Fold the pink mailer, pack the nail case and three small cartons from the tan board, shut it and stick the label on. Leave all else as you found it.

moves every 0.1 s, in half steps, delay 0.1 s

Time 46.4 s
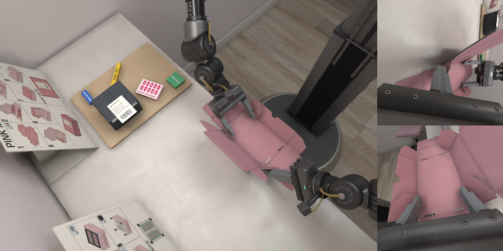C566 R528712339550563441424500435084e491629430 L545705298434565537472432568000e638621255

L480494549
L472504544
L464514536
L462520529
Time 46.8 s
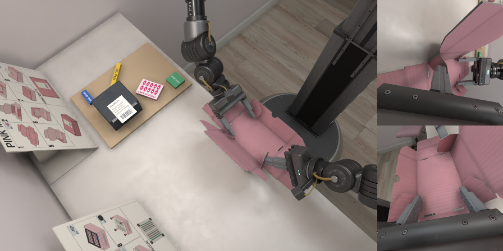C566 R528712339550563441424500435084e491629430 L542704307434565537472432568000e635623256

L473516515
L493506506
L533488516
L567468528e552486478
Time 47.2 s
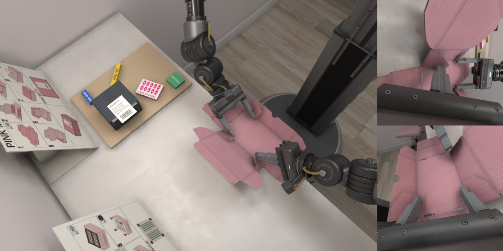C566 R528712339550563441424500435084e491629430 L538706310434565537472432568000e630626260

L582448512
L579440479
L582462456
L591490452
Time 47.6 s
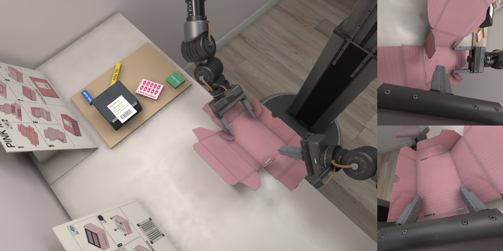C566 R528712339550563441424500435085e491629429 L554696310434565537472432568000e643621254

L595518469
L596534489e571492502
L590544522
L580550545
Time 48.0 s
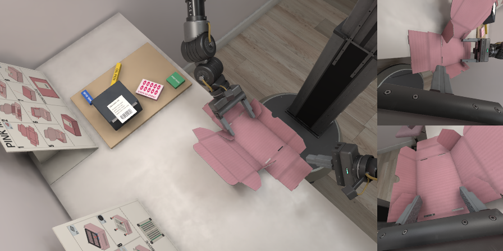C566 R528712338550563441424500435085e491629430 L573700305434565537472432568000e660616251

L555564560
L524570562
L489550554
L464520545
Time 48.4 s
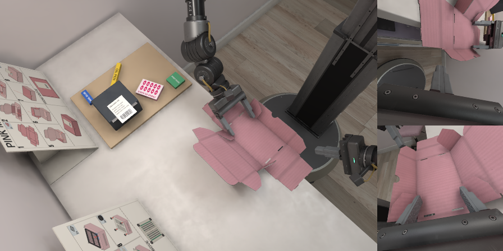C566 R528712339550563441424500435085e491630430 L583712317434565538472432568000e665624258

L451500535e457522509
L454494529
L465484501
L476474473
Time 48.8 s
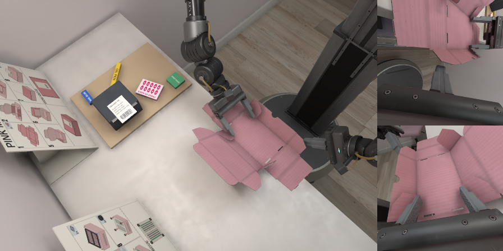C566 R528712339550563441424500435085e491630430 L575712324434565537472432568000e658630261

L475468461
L467468469
L453470485
L447476502
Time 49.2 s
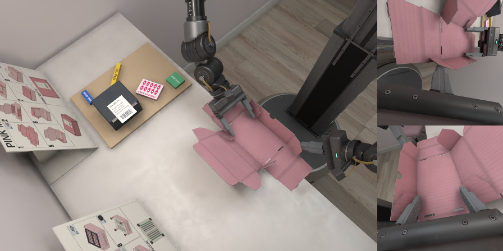C566 R528712338550563441424500435084e491630430 L569706318434565537472432568000e656626258

L446486516
L449498526e449512509
L456510536e451520519
L466518538
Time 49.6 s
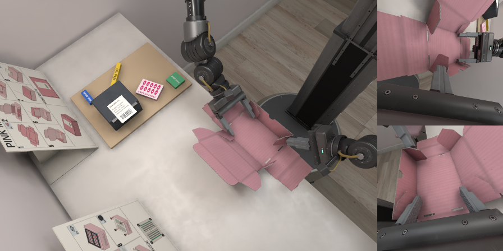C566 R528712339550563441424500435084e491630430 L558704322434565537472432568000e645628259

L482516527
L491506506
L484484469
L476464438
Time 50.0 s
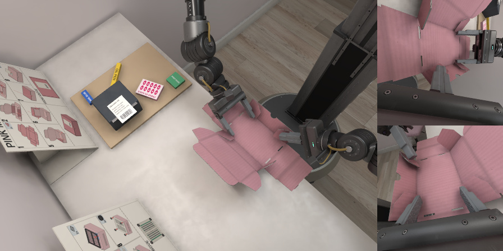C566 R528712339550563441424500435085e491630430 L556706326434565537472432568000e643630262

L497448424501500498500
L536450431505500495500
L571472438510500489500e561440457
L586500442513502486500e560450468
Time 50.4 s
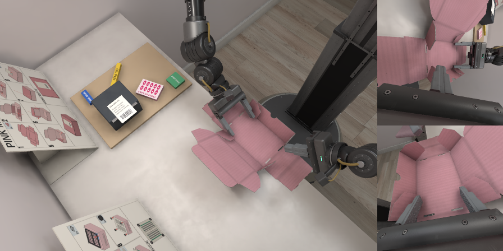C566 R528712338550563441424500435084e491629430 L558696312435566538470432567000e646621254

L591522443516502483500e557460479
L587534444518500483500e550470487
L580548444514500484500
L567554449510500489500
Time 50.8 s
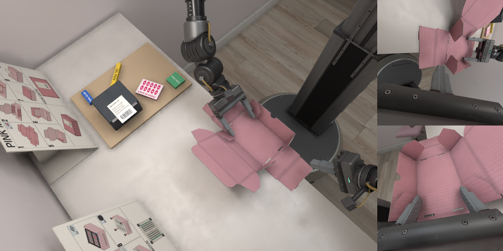C566 R528712338550563441424500435085e491630430 L576701301443568546463428559000e658613249

L541540467
hold
hold
hold
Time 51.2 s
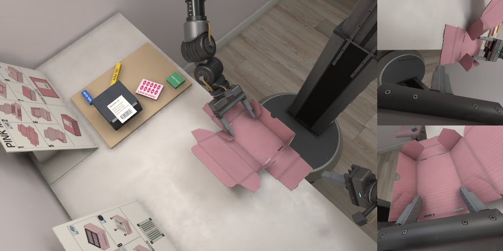C566 R528712338550563441424500435085e491630430 L583707295445568548460428557000e662612249

hold
hold
L496526501
L493550504
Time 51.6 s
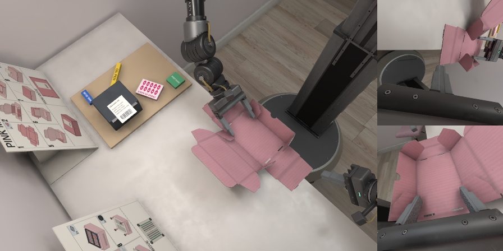C566 R528712339550563441424500435085e491630430 L583707295445568548460428557000e662612249

L488562511
L480550518
L470526527
L463500532502500501500
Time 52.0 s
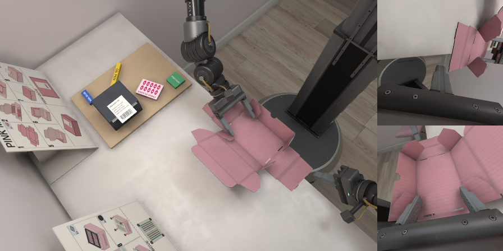C566 R528712338550563441424500435085e491630430 L579718299445568548460428557000e656621254

L469468525508500508500e491496496
L479444516514502515500
L484434508517504518500
L476434512518504520500
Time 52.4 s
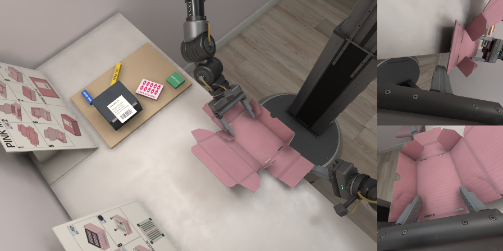C566 R528712339550563441424500435085e491630430 L575711302441561553466422553000e655620253

L468446519510502516500
L461462527503500510500
L462486535492500500500
L464508538485498489500
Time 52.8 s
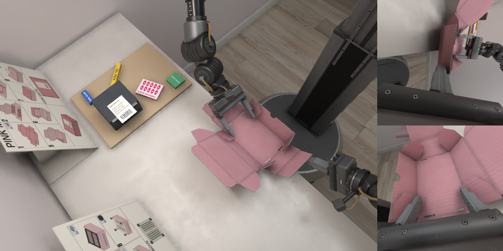C566 R528712338550563441424500435085e491630430 L569701307437553556474417549000e657619253

L467524540479496483500
R499516504503500503490 L471530539478494481500e447516510
R499516504503500503490 L469516539484496486500
R499516504502500501490 L470500535
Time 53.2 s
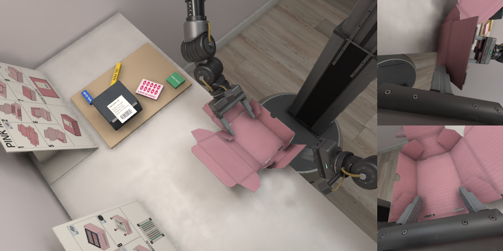C566 R528712338550563441424500435075e491630430 L563705316442567546463428559000e646623255

R499516504502500501490 L490502509
R499516504503500503490 L516514481
R501516504503500503490 L532526465
R501516502503500503490 L532530465
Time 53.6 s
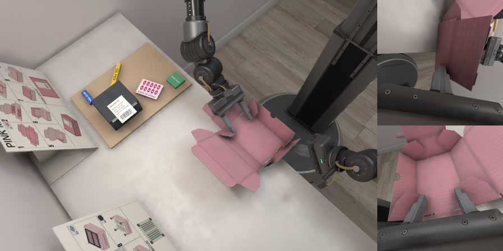C566 R527712339550563441424500435054e491630430 L564707314442568545463429560000e647623255

R501516502503500503490 L519522477
R499514504503500503490 L507510486
R499502504502500501490 L500492484508502506500
R498488507502500499490 L502484468514504513500
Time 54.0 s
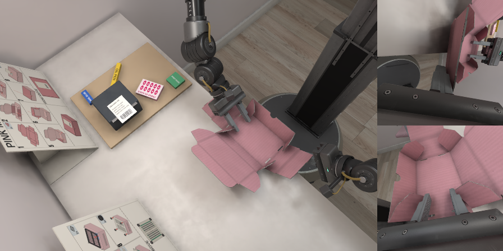C566 R528712339550563441424500435034e491629430 L566709311442566547464427558000e650623255

R492468508492498492466 L503478458519504518500
R487452514479496483500 L505476455520504520500
R483448521471496475500 L498474459517504516500
R481448523471496475526 L489476466511504512500
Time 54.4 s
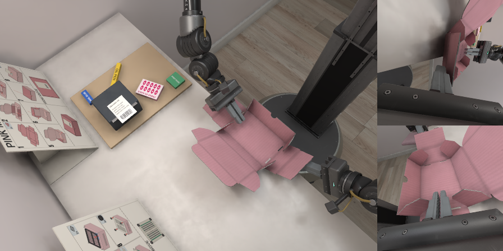C566 R526706341556554437425500434000e490628434 L567705303437554555474418550000e653621254

R486448516481498482500 L487484481508502506500
R493452506492498492540
R500464500498500499540
R501478498500500500540
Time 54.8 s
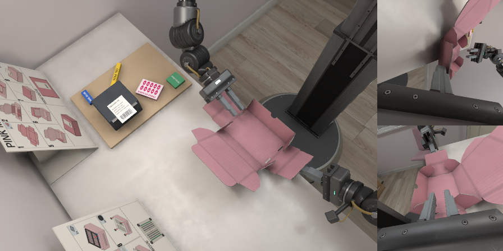C566 R524695343561541432426500433035e488625440 L565703299435549559478414547000e653620253

R502490499500500500540
R500500500500500500540
R500510500500500500540 L498500501
R500512500500500500530
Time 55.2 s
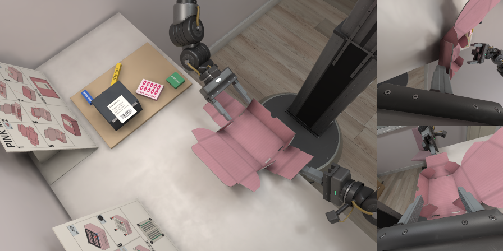C566 R524694343561541432426500433092e488625441 L565703299435549559478414547000e653620253

R502510499
R500504500
hold
L500500500
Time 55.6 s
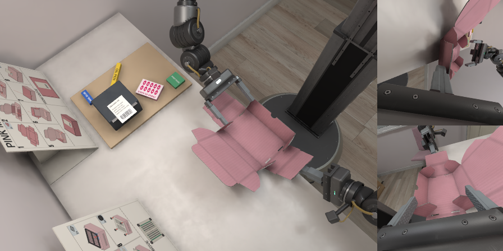C566 R524696343561541432426500433108e489625440 L565702299435549559478414547000e653620253

hold
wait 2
R502498501 L504500499
hold
hold
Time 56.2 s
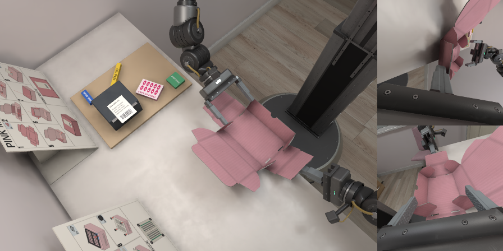C566 R524696343561541432426500433108e489625440 L565702299435549559478414547000e654620253

hold
R500510494501502498500
R501518487
R501522489501502498500e503508481
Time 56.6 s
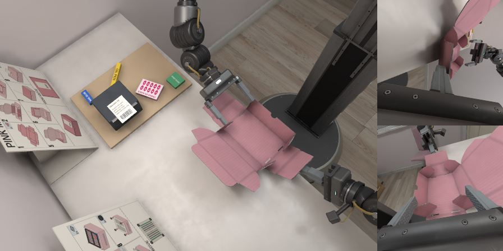C566 R524696343561541432425501433108e489626440 L566702299435549558478414547000e654620253

R501518496 Le495494497
R498512501
R499510504501500502486
R500510506
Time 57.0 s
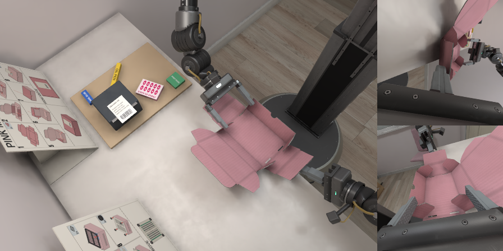C566 R524699341561540431425500434108e489627437 L566702299435549558478414547000e653619253

R502510506502502501472
R502510508502502501500
R502512506502500501483
R500512506502500501500
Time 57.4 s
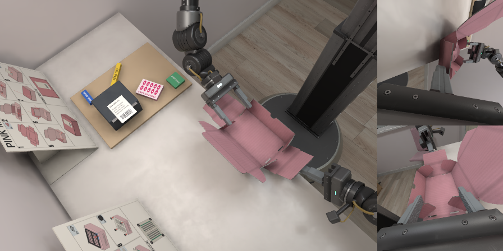C566 R524699342560540431425498434073e490627438 L566702299435549559478414547000e653619253

R501512504502500501487
R502514506
R501514504502500499488
R502518506504500499500
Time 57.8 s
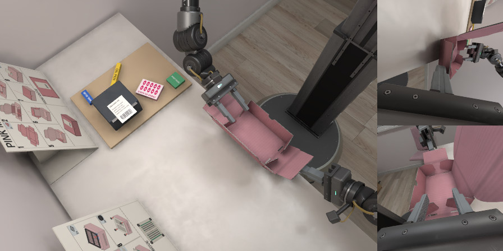C566 R525700342560540431425498434046e490627438 L566702299435549559478414547000e653619253

R503518503504500499500
hold
L498500501
R500516506
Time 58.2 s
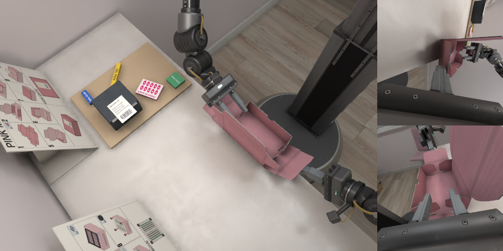C566 R525701342560539431425498434040e491628437 L566702299435549558478414547000e653619253

hold
hold
R500518506506500500495
R500518506506500500489
R500520506
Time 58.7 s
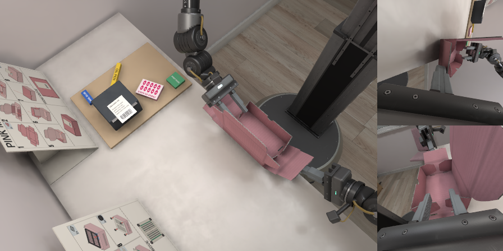C566 R525701342561539431425499434039e491628437 L566702299435549558478414547000e653619253

R501516504
R501516504
hold
hold
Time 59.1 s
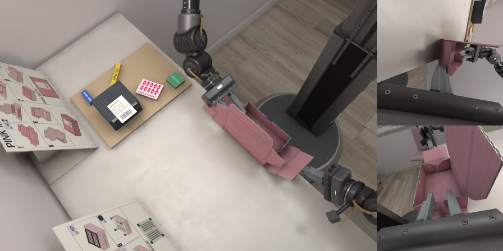C566 R525702342561539431425499434028e491629437 L566702300435549558478414547000e653619253

hold
L490488523505502505517
L477478545511504510532
L458478552513506511500
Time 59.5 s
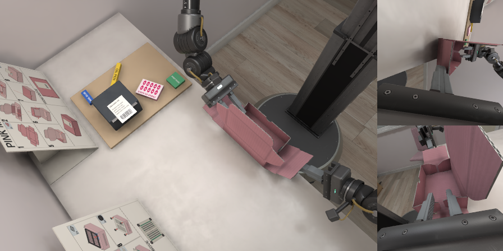C566 R525702342561539431425499434028e491629437 L565701302435546560480413545003e653620253

R501516504 L445486543509504510535
L443494544
L445498552496498501500
R511516503 L455502543477494490500e465500501
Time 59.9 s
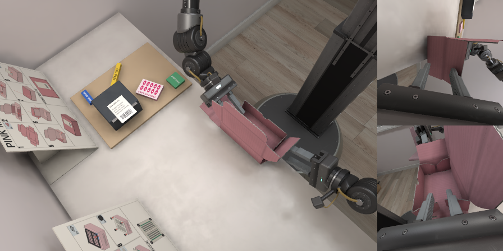C566 R523702343559540430424498435029e491628437 L557699311434540564485410541044e648624256

R516514498 L467504531457490478500e462484487
L488508509448486468500e464474482
L498508507448484466500e450482492
R502502501500500500500 L497510503446482467500
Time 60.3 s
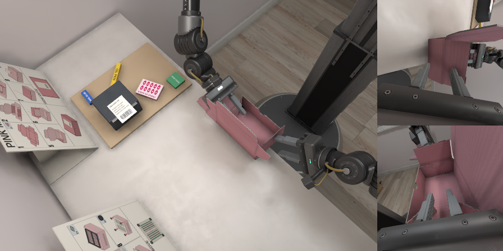C566 R525704342560541432425500434029e491629436 L551700316438564545469428562045e641623255

L496512501442482468496
L494516500442480468500
R498500499 L496516499444478467495
L497516497447476472500
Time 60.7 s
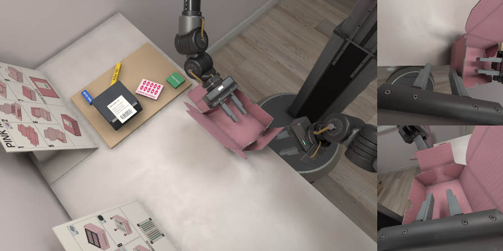C566 R525704343561540431425500434029e492629436 L551702317451587508448464578036e625623258

L496516493451478478494e422566603
R502500499 L500522492464484482500e466576606
L504528493475486484493e491572591
L515530486487492489500e513544548
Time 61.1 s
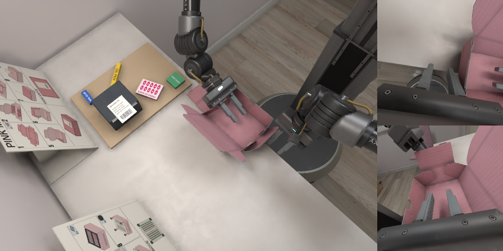C566 R525704342561541431425500434029e492629436 L550705316464590477436494576024e610633276

R501502498 L518526483494496493493e525520510
R501502498 L516516483e525506491
L507506494500500500493
L502502499
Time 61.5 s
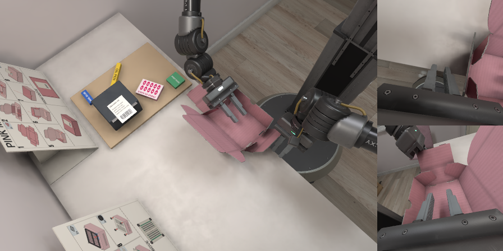C566 R526705342560541432425500434029e492629436 L552709313468591472434500575010e613638281

L500502500500500500497
hold
L500500500502498499497
hold
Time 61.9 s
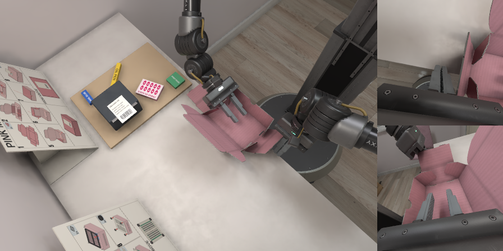C566 R526705342560541431425500434029e492630436 L552709313468591472434500575000e614638280

L502500499500500500500
hold
L500502500e507506504
L500506500e509508504
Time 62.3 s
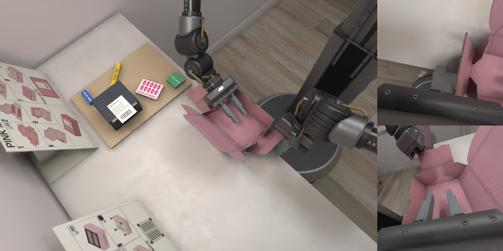C566 R526705342561541431425500434029e492630436 L552709313468591472433500575000e614639280

L500512500e508504500
L500512500
L500512500
L500510500
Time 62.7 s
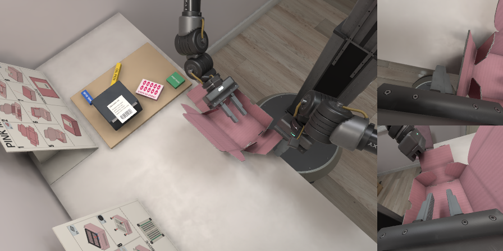C566 R526705342560541431425500434029e492630436 L552712313468591472433500575000e615639280

L500508500
L500500500
R502500499 L500494500
L500492500
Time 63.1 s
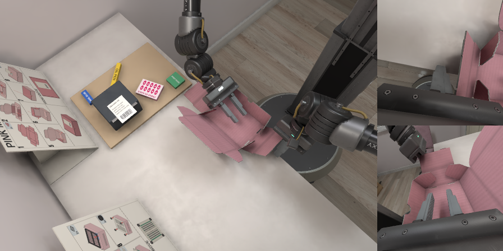C566 R526705342560540431425500434029e492630436 L552712313468591472433500575000e615638280

hold
hold
hold
R494466510504500499503 L512492489514502507500
R485432521507502496510 L525482477528506513500
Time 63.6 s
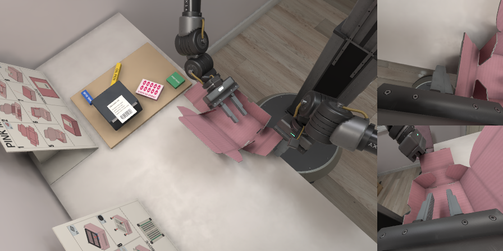C566 R526705342560540431425500434029e492630436 L552712313468591472433500575000e615639280

R469416533516506490500 L528478472536510520500
R465428540525510479509 L520482482537512521500
R462444543541522460500 L512484489537514521500
R467462542554534445508 L505484495537514521500e571466457
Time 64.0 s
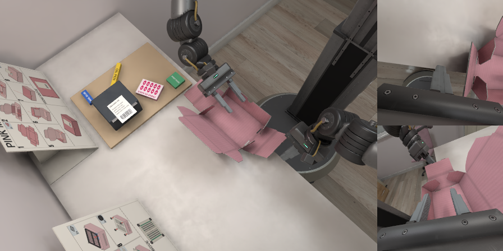C566 R521691348561543433423512438048e486621445 L557708309458590493439477576000e627629263

R474478536562540436500 L503486497537514521500
R480488528563542434508 L503486497537514521500
R487492520562542430500 L501488498537512521500
R490496517564542428506 L500486500537512521500
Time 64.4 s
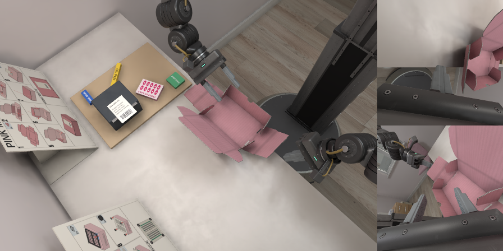C566 R515685356562544435430568479064e486618453 L557705308445581522452448571000e643623255

R489498513562540428500e505506505 L494488508534512520500
R489498513562540428507 L488488511535512522500
R488500511559540427500 L479490522535510522500
R492502508559538425508 L476490527534508520500
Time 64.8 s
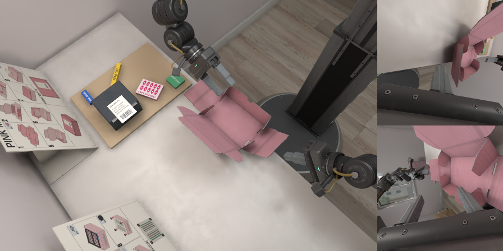C566 R513685358564540435466591523077e487619454 L556703309438567542464429561000e647623255

R493504504559536425500 L471492532527506516500
R492506502559532425508 L472494528517504510500
R491510498558530421500 L480496520508502506500e482508509
R493512496556528421509
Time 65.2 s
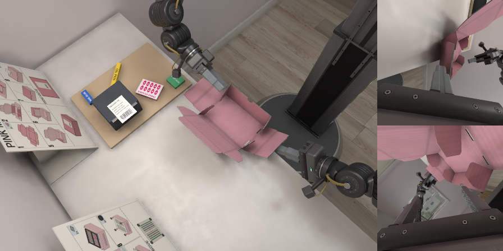C566 R511685359567532433524577560093e490623453 L551702315434550556476415547000e645628259

R492518492558528421500
R493524489555526424506e526544448
R498534486546520438500e528546433
R505536486532512456500e519532431
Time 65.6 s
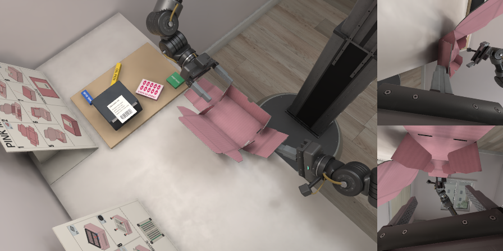C566 R509689358568521430566525571108e494630444 L550701316434549557477415546000e643628259

R504524491517506479500
hold
R500502500500500500500
R501500502
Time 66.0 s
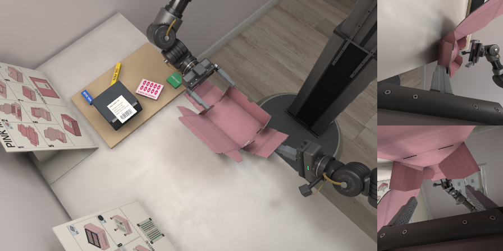C566 R510694356568518429573499569108e497635436 L550701316434549557476415546000e643628259

hold
hold
R497512497500500500493
R495524495
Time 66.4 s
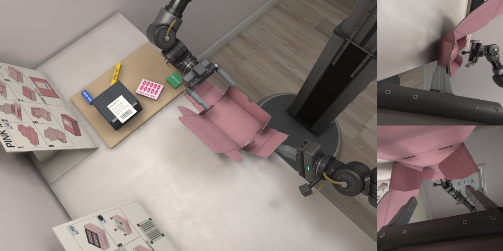C566 R510694356568517429573500569108e496634435 L550701316434549557476415546000e643628259

R495526495
R497522497501500502493
R500514500
R502510501499500502493
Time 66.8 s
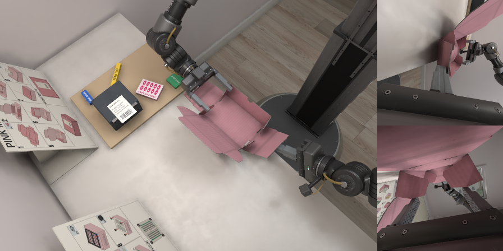C566 R509698356568517428573500569096e495634428 L550701316434549557476415546000e643628259

R501508504
R501510504500500500493
R501512504
R501514504502498499493
